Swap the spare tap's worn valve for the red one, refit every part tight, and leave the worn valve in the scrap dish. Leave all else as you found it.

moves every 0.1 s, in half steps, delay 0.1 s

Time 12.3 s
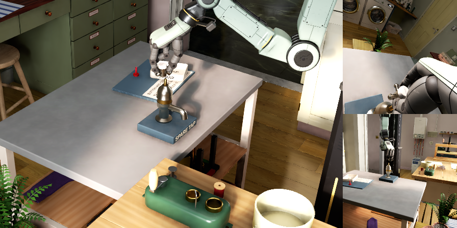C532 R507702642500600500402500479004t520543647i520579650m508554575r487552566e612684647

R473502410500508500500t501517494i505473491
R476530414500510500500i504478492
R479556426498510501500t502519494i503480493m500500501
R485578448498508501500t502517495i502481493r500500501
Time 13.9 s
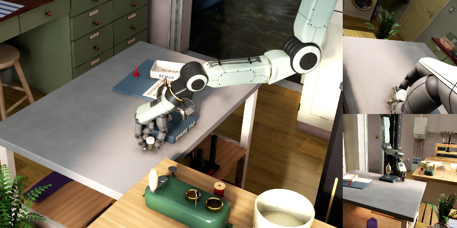C532 R497751613500600499400500500008t519537649i521574650m508555575r487552567e610684642

hold
R501506502
hold
Rt502512497i501488497
R501504502t501504499i501496499
R501500502502498499500t500499500i500501500
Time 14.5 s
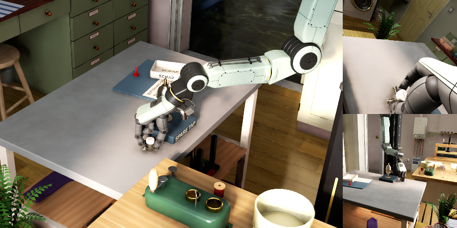C532 R497751613500600499400500500009t519537649i521574650m508555575r487552567e610684642

hold
hold
Rt500499500i500501500
R501500502500498500500t500497500i500503500
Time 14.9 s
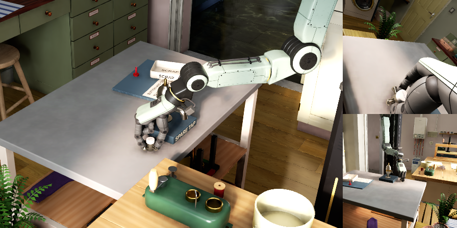C532 R497751613500600500400500499011t519535649i521575650m508555575r487552567e610684642

Rt500494500i499507500m500498503r500498503
R500498500t500492499i498512499m500499504r500499506
R500486500t500491500i497515499m500500507r500499506
R500472500t501490500i499511500m500500507r500499506
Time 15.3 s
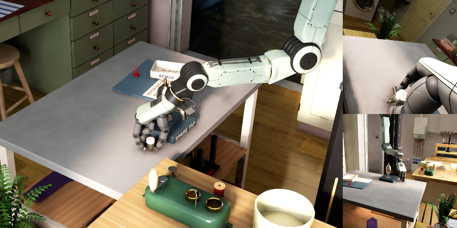C532 R498751613500600500400500498023t519528649i520585650m508553579r487551572e610684642

R500454500t501490500i500509500m500500507r500498505
R501440502500498500500t500489500i500508501m500499506r500498505
R502424506497496499500t500489500i500509500m500499504
R503412512497496499500t500489500i500510500
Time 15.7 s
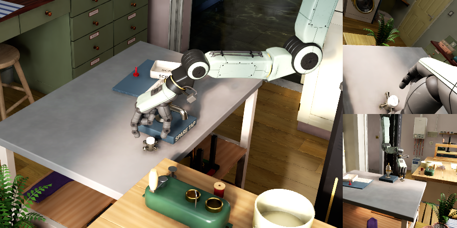C532 R498739613500600499400500497042t519515649i519599650m508553588r487549579e611684642

R505408518494496499500t500489500i500510500m500500501
R506408525494496499500i500507500
R507410533496496498500
R510416541496496498500
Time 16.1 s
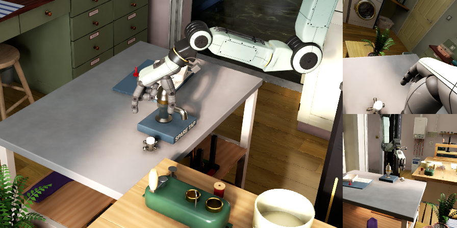C532 R499719618500600496400499494059t519502649i519610650m508552589r487548579e611684643

R515432557494494499500
R519448571494494499500
R521468574496496498500
R519486571496498498500
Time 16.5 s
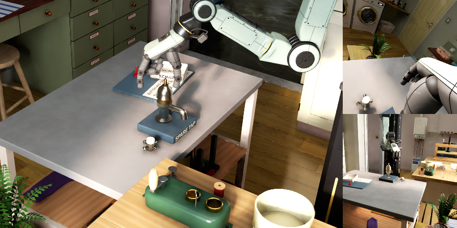C532 R503705631500600492401499490060t519502649i519610650m508552589r487548579e611684645

R518496562497498499500
R516498554499498498500
R512500545499498498500
R509502532499498498500
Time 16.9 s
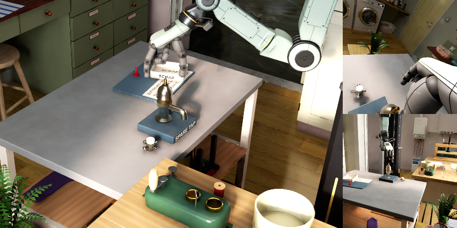C532 R507704644501599489401500488060t519502649i519610650m508552589r487548579e613684647

R505502518
hold
hold
hold
